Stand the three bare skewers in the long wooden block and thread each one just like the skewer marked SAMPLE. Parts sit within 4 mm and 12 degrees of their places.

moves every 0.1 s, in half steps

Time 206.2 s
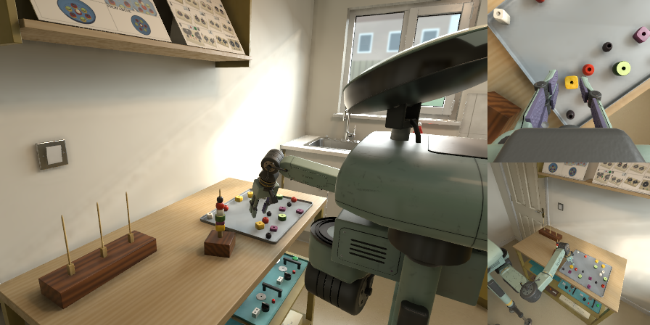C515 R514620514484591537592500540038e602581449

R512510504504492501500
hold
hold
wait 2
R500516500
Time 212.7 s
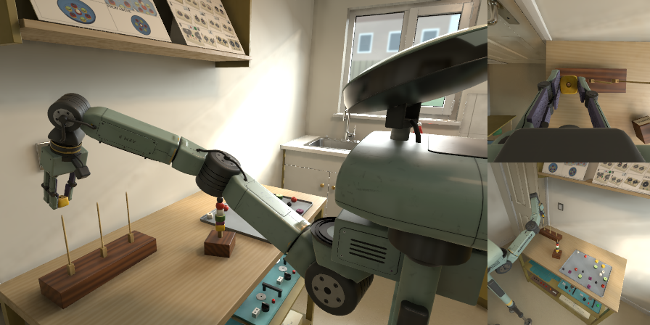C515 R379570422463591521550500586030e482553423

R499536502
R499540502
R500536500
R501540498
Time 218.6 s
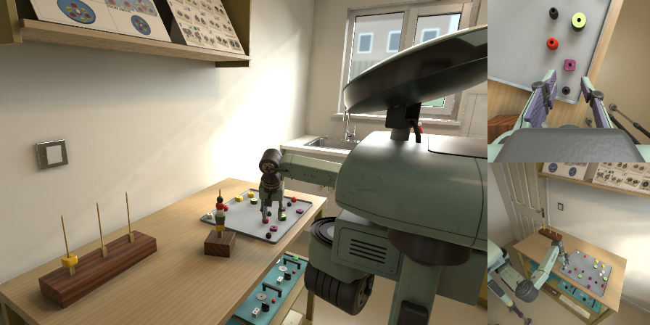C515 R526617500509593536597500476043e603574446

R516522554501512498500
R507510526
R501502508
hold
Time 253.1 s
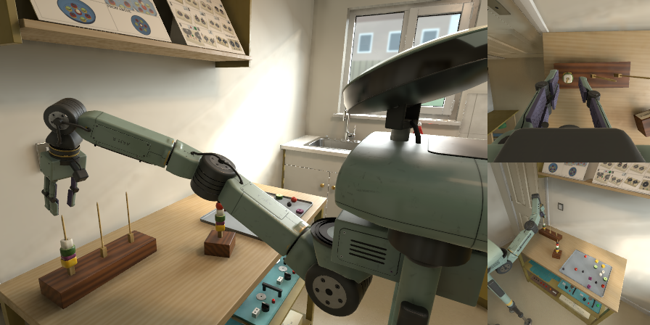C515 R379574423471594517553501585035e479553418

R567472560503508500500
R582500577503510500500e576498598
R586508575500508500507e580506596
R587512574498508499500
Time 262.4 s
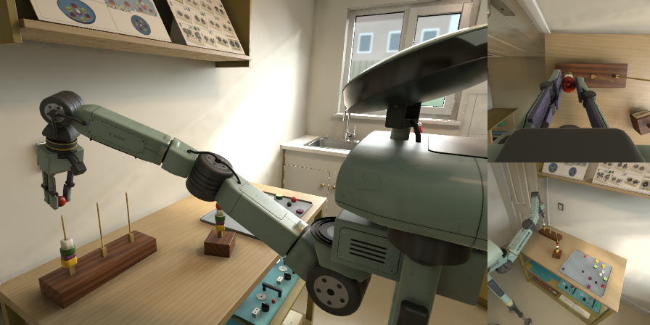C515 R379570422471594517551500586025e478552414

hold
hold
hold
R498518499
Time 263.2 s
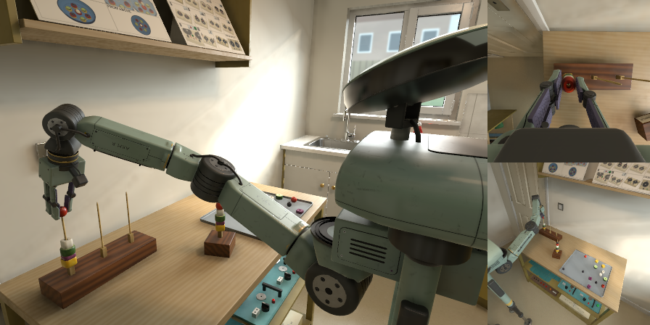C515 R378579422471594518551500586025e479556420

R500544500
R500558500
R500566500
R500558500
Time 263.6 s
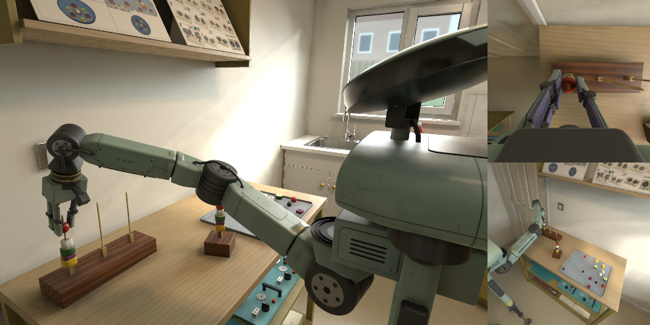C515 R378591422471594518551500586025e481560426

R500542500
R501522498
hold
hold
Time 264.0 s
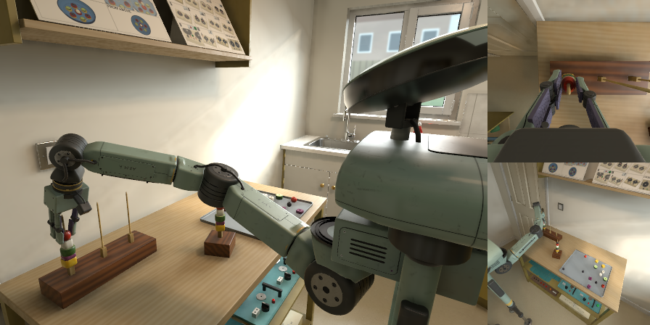C515 R379595422471594517551500586025e481563429

hold
R500500500500500500516
hold
hold
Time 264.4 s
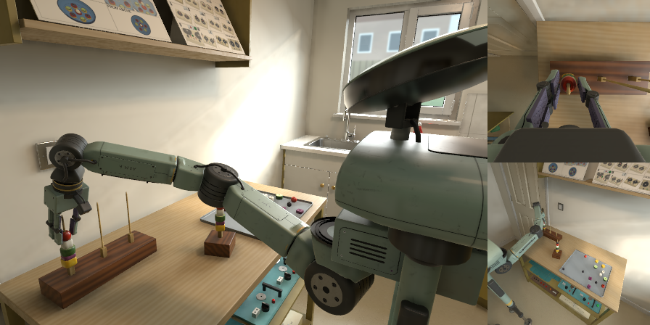C515 R379595422471594517551500586033e481563429

hold
hold
hold
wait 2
R520496488500502500500
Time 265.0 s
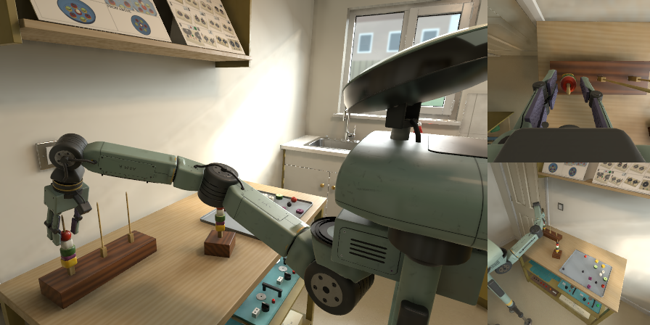C515 R379595422471594517551500586041e481563429

R543490475500504500500
R571484465500508500500
R590486464500514500500e551486545
R600496482500520500500e562488551
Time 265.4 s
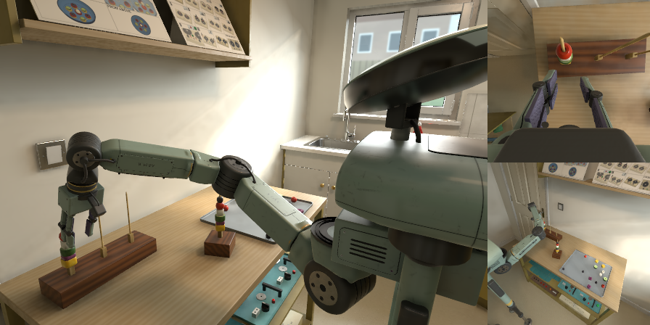C515 R395593415471594520558500582041e490560437

R605506509498526499494
R605514529498528499500
R604518536500530497500
R605520542498530496500
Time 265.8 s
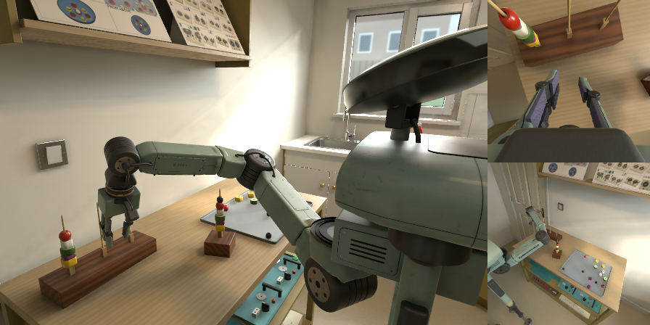C515 R417596421476593526573500568035e506558448

R600518541497530498500
R603518543498530499500
R601518539500530497500
R601518539500530497500
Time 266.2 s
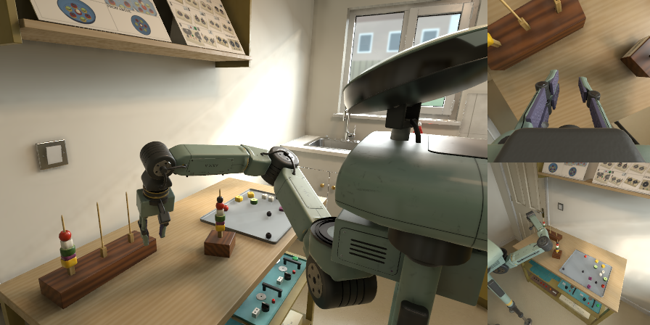C515 R439600429482594530586501551035e524557456

R603520541500532497500
R603520543498532499500
R602518542498530499500
R603518543500530497500
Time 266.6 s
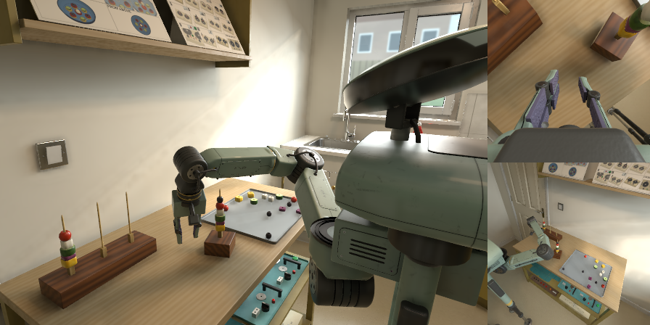C515 R461604438488594533595501531035e544559460

R604520546500532497500e593520508
R600520551498532499500e596522502
R596520556498532499500e596520494
R593522560500532497500
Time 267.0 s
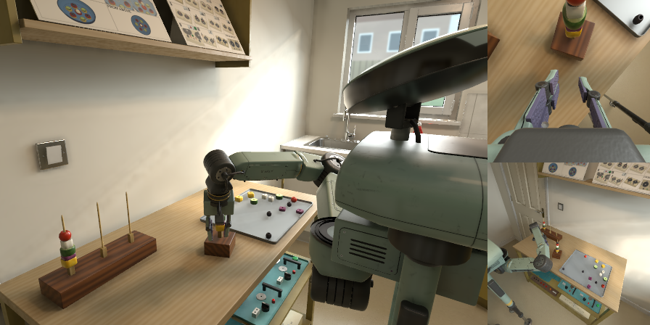C515 R479607447495594534599501511035e565563460

R588522562500532497500
R585522567498532499500e589502471
R584522571500532500500e587490461
R580520576501532498500e574496464
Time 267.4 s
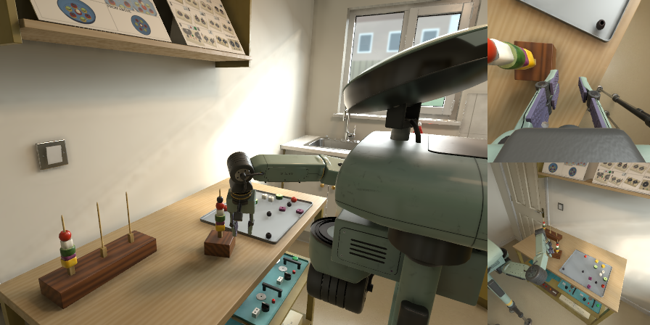C515 R498612462504594533599501488035e584564455

R573522578501530498500e559510473
R568524582500530500500
R564522586500530500500
R559522587501530498500
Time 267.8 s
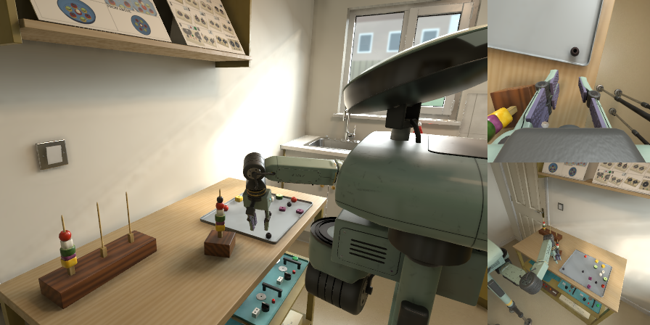C515 R515618481512594531593500463035e596567450

R553522585501528498500
R541518571501522498500
R527510549503516500500
R511504524
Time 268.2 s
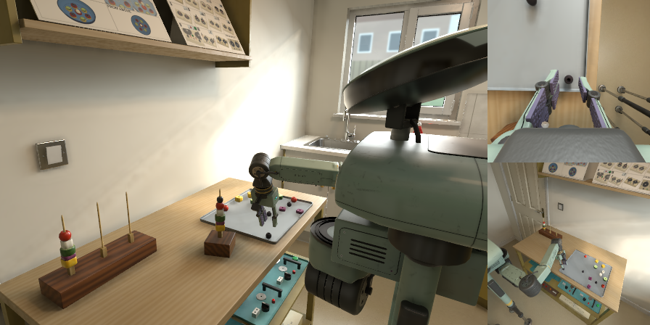C515 R522621494517594529587500450035e598570449

hold
R500500500500500500500
hold
hold
R497514500
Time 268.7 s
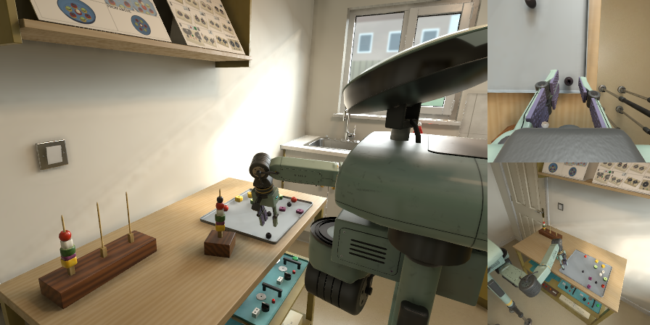C515 R523621495517594529586500449035e598570449

R498532499
R498544499
R500548500
R500540500
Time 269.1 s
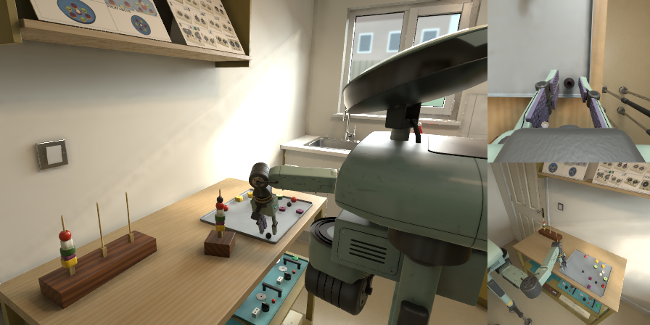C515 R522631495517594529586500449035e598573450

R500530500
R500516500
hold
R500500500
R500500500500500500483
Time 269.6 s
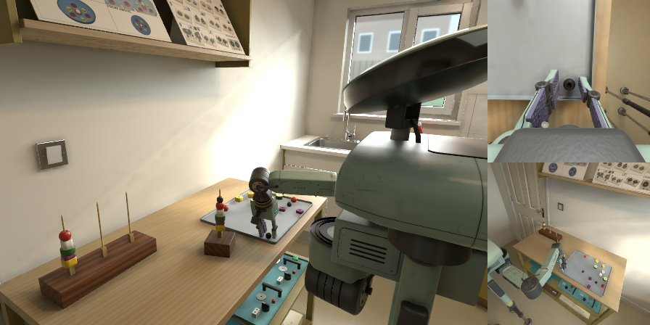C515 R522633495517594529586500449035e598575450

hold
hold
hold
hold
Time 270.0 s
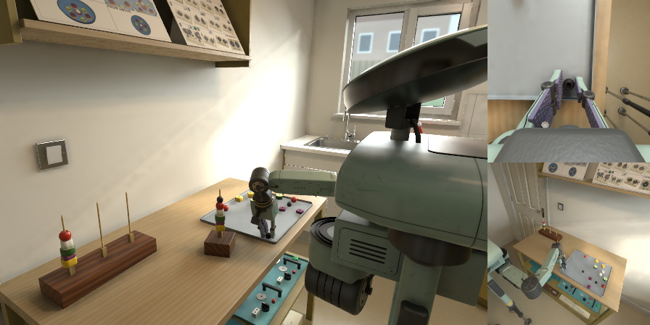C515 R522633495517594529586500449022e598575450

R500500500500500500495
hold
hold
R500476500500498500500
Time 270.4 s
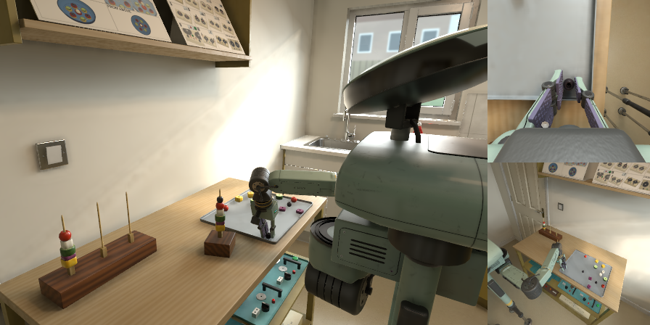C515 R522633495517594529586500449021e598575450

R500448497500494500500
R490424484500488500500e498472493
R474416469500482500500
R455428447500478500500
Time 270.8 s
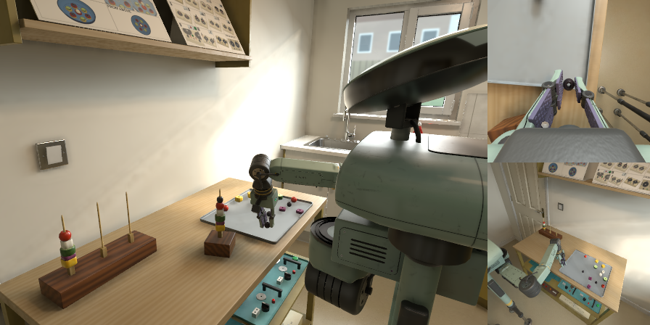C515 R520619491514594531590500457021e598569449

R442448431500476500500
R437458422498474499500
R434460420498474499500
R434460420500474500500
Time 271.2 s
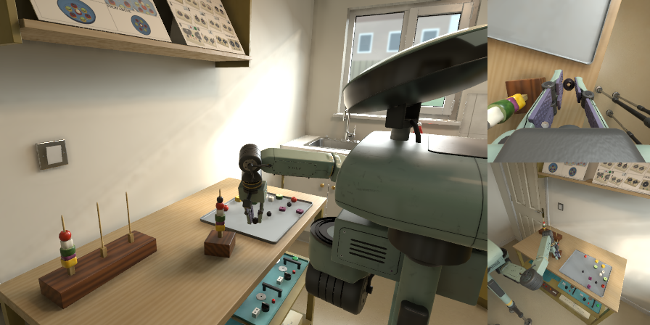C515 R509610478509594533596500472021e591563451

R435462421500474500500
R434462420497472500500
R431462420497472500500
R427462425500472500500e425484520
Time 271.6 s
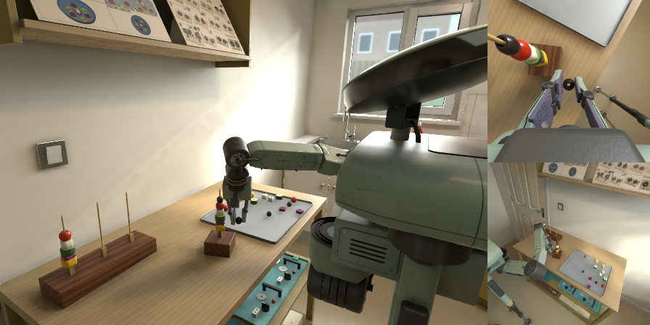C515 R493600458502594534600500495021e579556453

R423462429500472500500e417488521
R420466434499472502500e414486516
R417466437499472502500e406488512
R412466441500472500500e404486506
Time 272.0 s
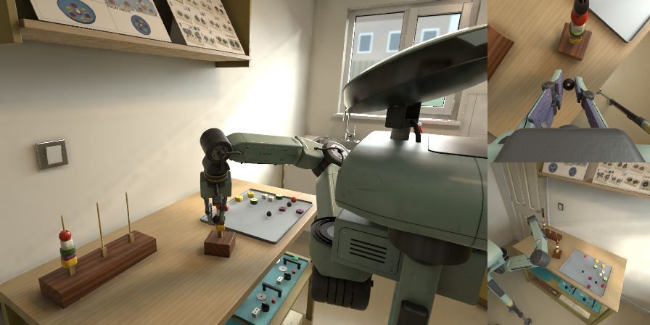C515 R476592444495594534599500515021e560553457

R407468447500472500500
R405470453499470502500
R401470458499470502500
R398472465500470503500
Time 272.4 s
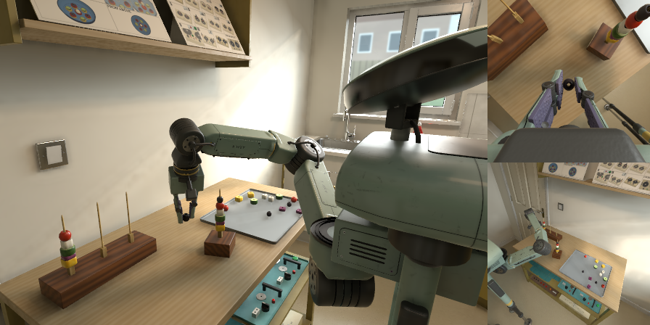C515 R455585433488594531593499536021e540549455

R395474471502472501500
R393476477502472501500
R394478483500472503500
R392480486500472503500
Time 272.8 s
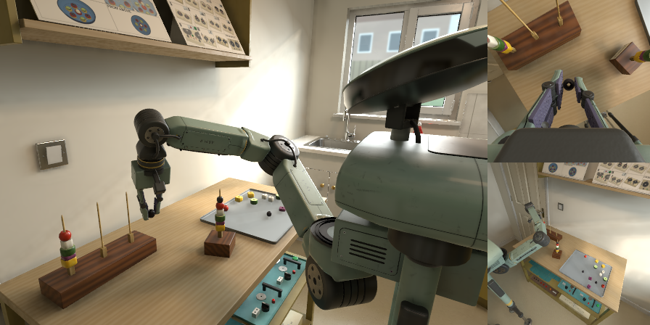C515 R432580428482594528584499555021e520548450

R391482490500472503500
R391482493500472503500
R391482493500474503500
R389482492502474504500
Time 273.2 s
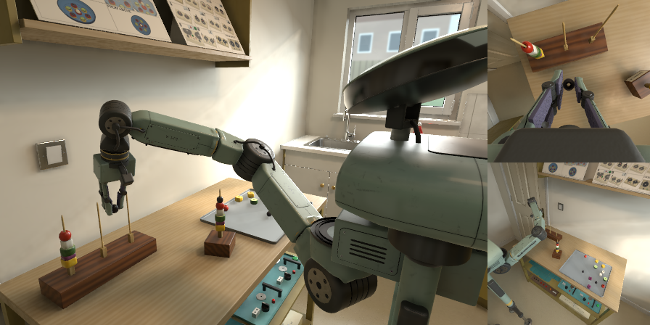C515 R409575425477595523571500570021e502549440

R391484493502474504500
R391482493500474503500
R395484494502474501500
R418488494503480502500
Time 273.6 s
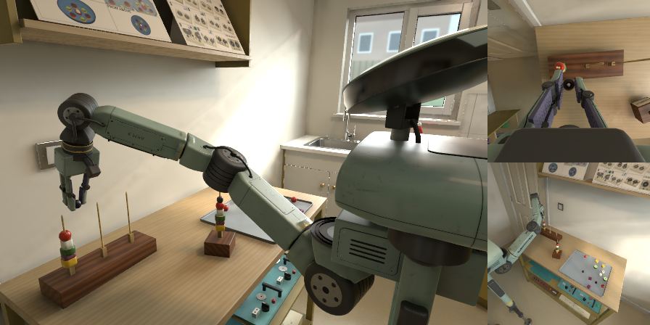C515 R386572423473595518556500583021e484551423

R443490498503486505500
R470494502
R491500505502498501500
hold
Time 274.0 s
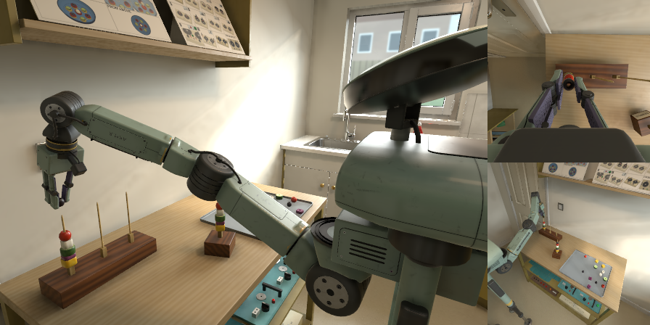C515 R379570422470594517550500586021e478552415

hold
hold
R500518500
R500536500
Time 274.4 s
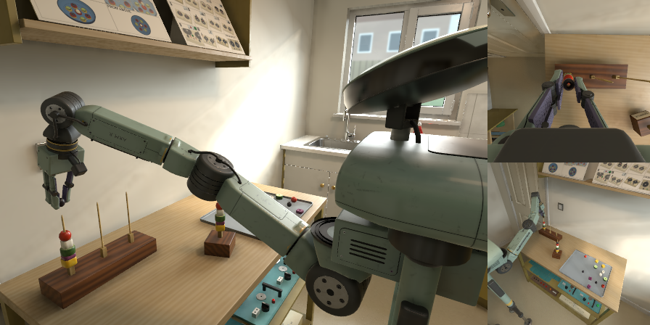C515 R379571422470594517550500586021e478553416

R499542502
R500536500
R501540498
R500550500
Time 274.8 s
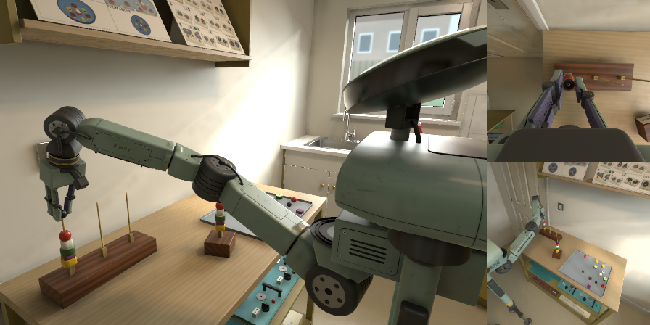C515 R379580422470594518551500586021e480556422

R500550500
R500540500
R500524500
R502508501
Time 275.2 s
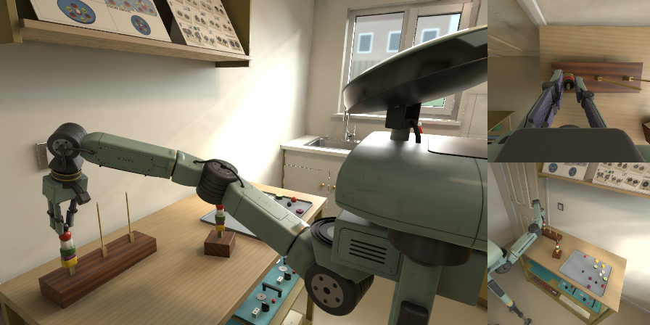C515 R379589422471594517551500586021e481560427

hold
hold
hold
R498500499500500500513
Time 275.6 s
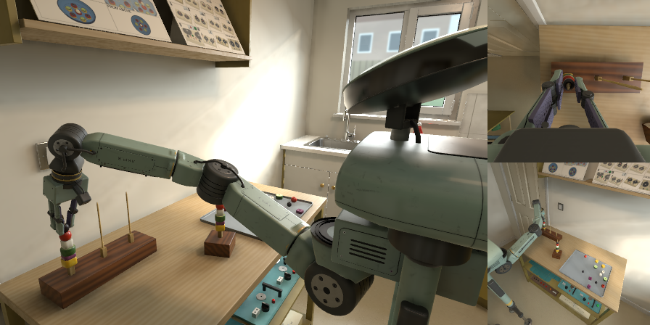C515 R379589422471594517551500586021e481560427

hold
R500500500
hold
hold
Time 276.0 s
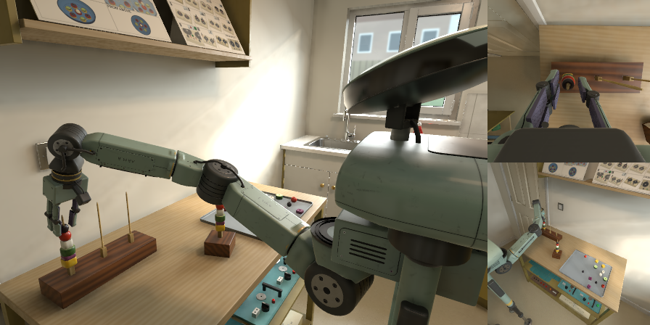C515 R379589422471594517551500586034e481560427

hold
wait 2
R520496488
R543492475500502500500
R569486471500504500500
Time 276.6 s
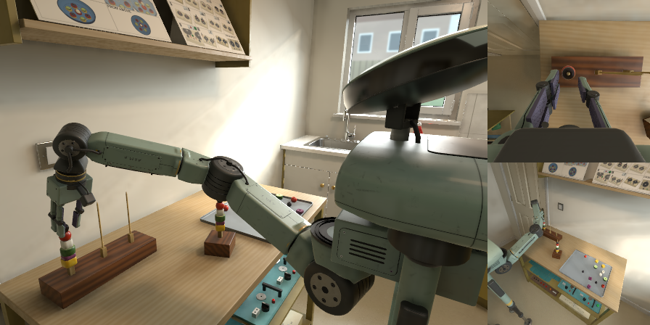C515 R385588419470594518551500586034e484559430

R585486473500504500500
R584498513500506500500
R572510557500508500516
R560520586498510499500
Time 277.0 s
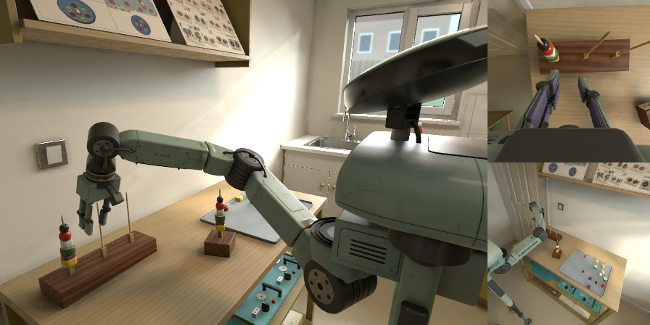C515 R401588424470593520555500583035e499556442

R554522593498510499500
R550522595500510500500e560522547
R548522597500510500500
R547522596500508500500
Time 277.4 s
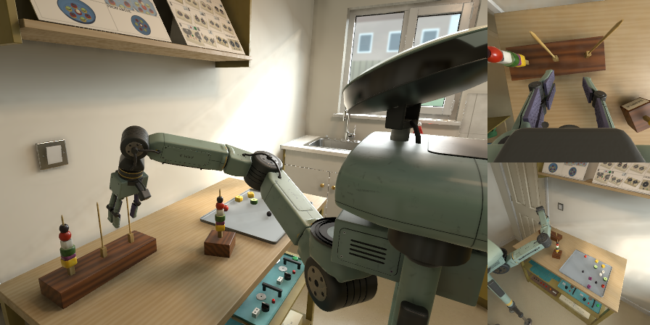C515 R412593445471593522561500579050e512560452

R547522596502508501500
R549522592502508501500
R551522594502510501500
R551522594500510500500
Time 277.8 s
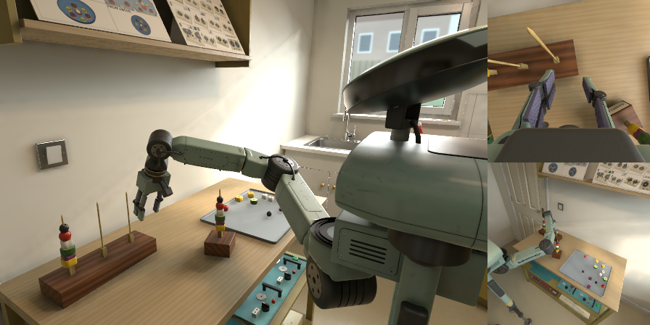C515 R423598465471593524566501575050e526564459

R551522591501508498500
R551522591503508500500
R554522593502510501500
R553520591502510501500
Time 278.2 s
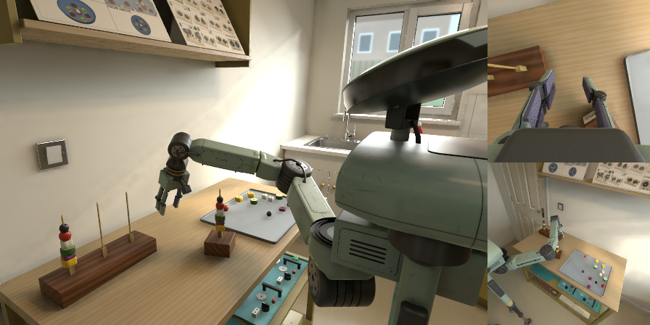C515 R434602485473592527571500571050e537568463

R553522591502508501500
R555522592502508501500
R555522592502508501500
R555522592502510501500
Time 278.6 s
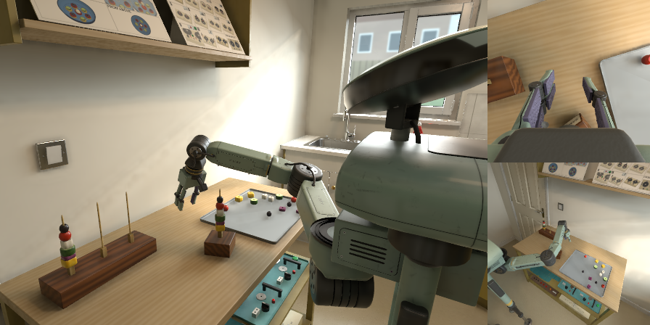C515 R446607505474592529575501566050e546572465

R553522591502510501500
R553520591503508500500
R556522593503508500500
R555522592502510501500e513524506
